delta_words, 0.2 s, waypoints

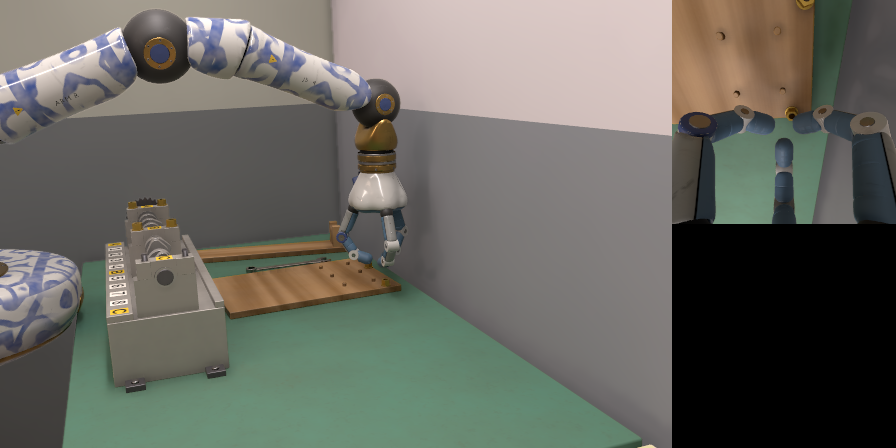R 55 306 1057, -1 100 0, 97 1 -23, 20, tips 0 -18 133, 16 9 133, -15 9 133. Base. Camera 353, -1 22 98, 100 4 0

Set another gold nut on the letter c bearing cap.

R right 10 down 18 ccw 1 tipright 1 close 1t500500501i500500500m500500500
